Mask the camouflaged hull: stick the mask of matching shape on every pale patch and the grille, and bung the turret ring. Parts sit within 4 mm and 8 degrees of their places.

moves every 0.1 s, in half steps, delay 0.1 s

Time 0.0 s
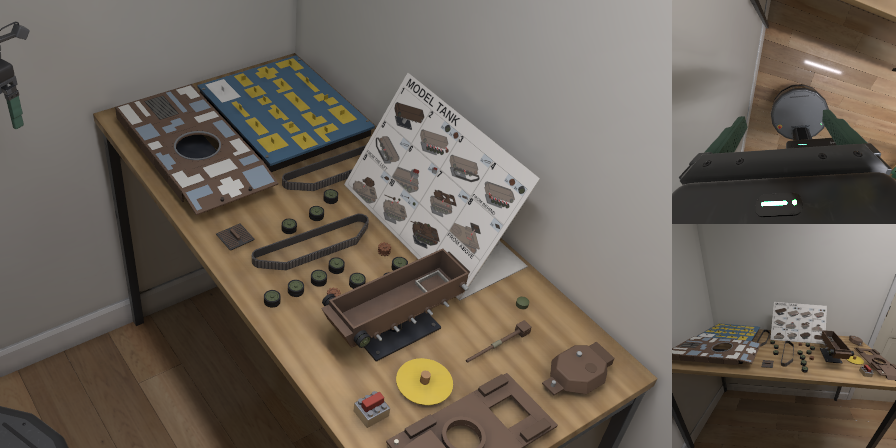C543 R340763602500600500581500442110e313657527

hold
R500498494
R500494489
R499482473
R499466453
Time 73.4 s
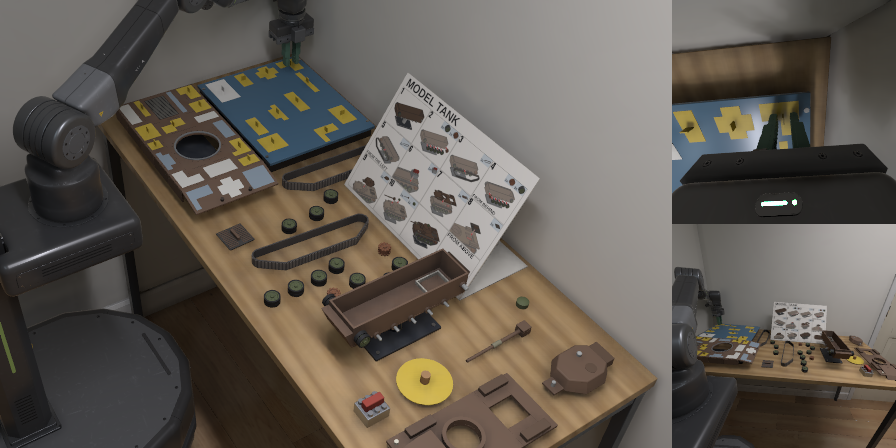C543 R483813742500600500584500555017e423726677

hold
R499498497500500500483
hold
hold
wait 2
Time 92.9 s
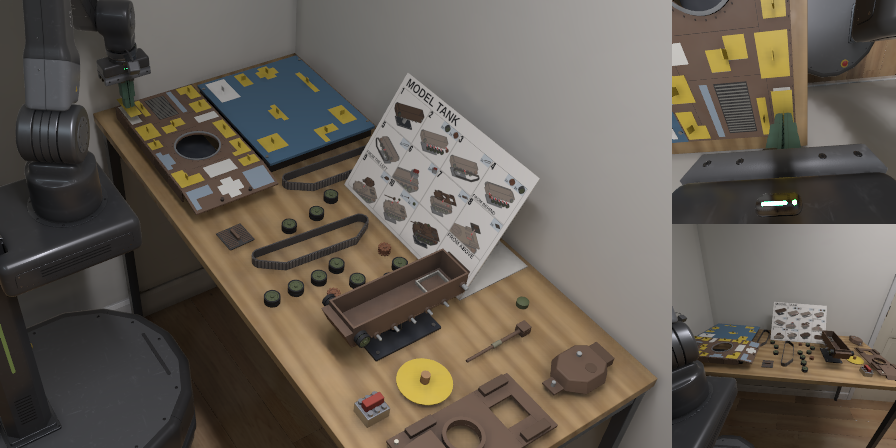C543 R388803671500600500417500445001e371663631

R501506498
hold
hold
hold
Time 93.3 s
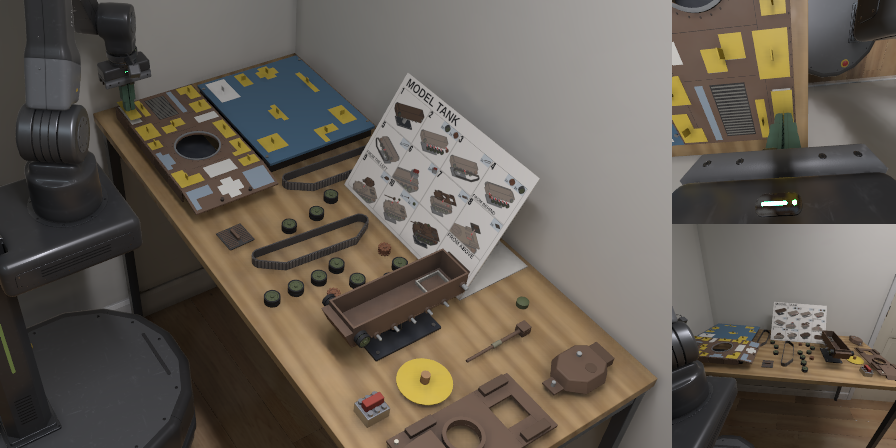C543 R389805672500600500417500445001e371664633

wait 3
R501500498
hold
hold
R501500498
R501504498
R501510498
R501514498
R501514498
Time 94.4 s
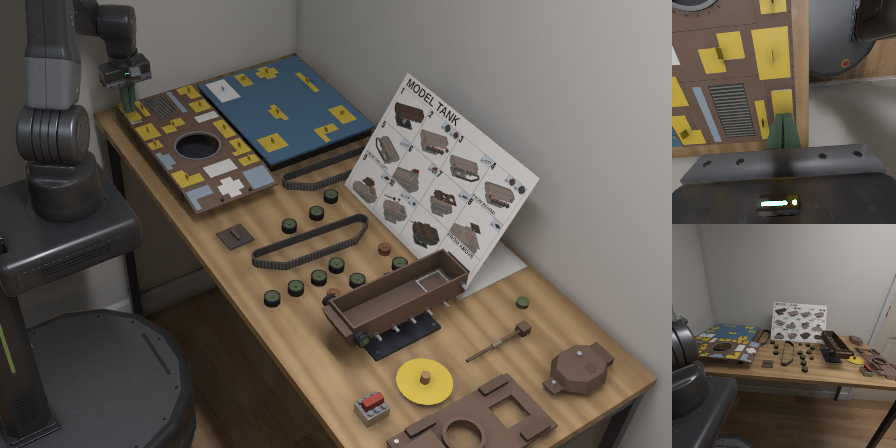C543 R389807671500600500417500445001e371665634

R501510498
R501506498
hold
hold
R501500498
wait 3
R501500498500500500516
hold
hold
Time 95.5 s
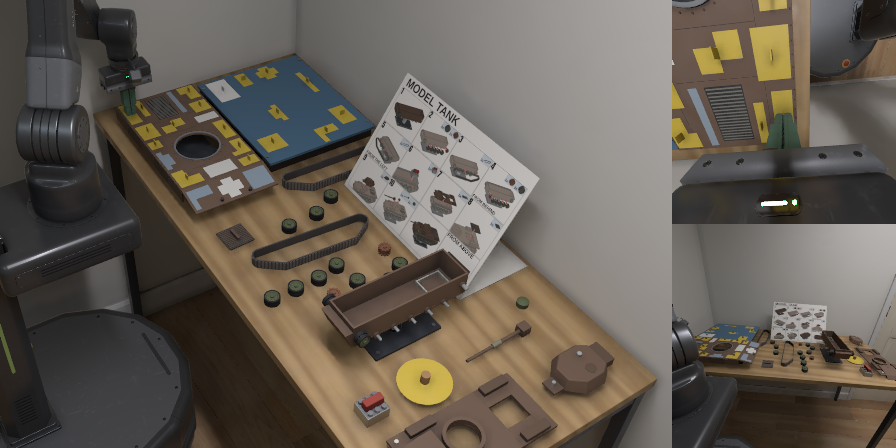C543 R389808671500600500417500445001e371666636

hold
hold
hold
R501496498
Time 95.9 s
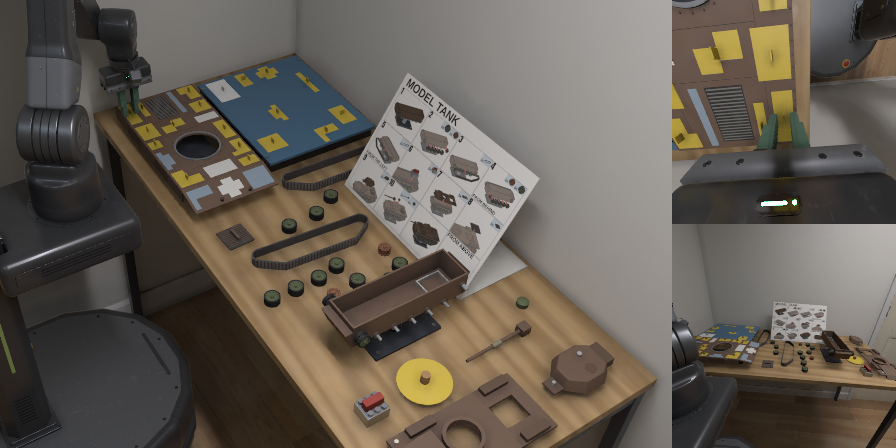C543 R389808671500600500417500445017e371666637

R501490498
R503482499500498500500
R509474504500494500500
R525472517500484500500
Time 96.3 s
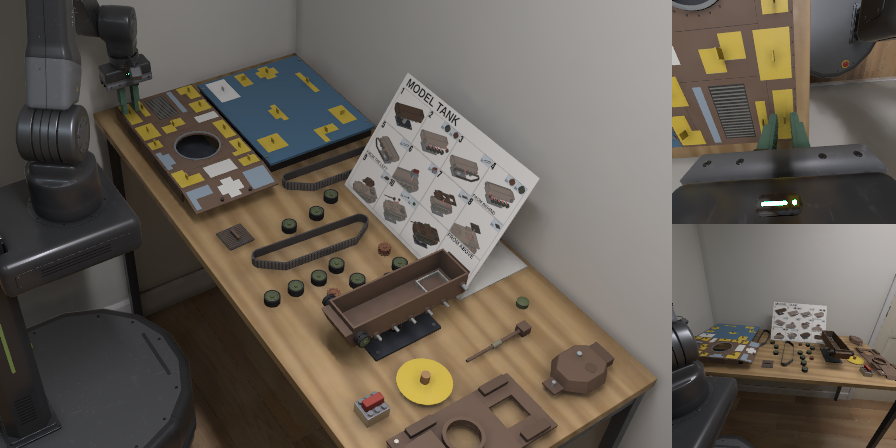C543 R389806672500600500417500444017e371665635

R549476537500466500500
R572482557500450500500
R592492571500436500500
R604498579500428500500
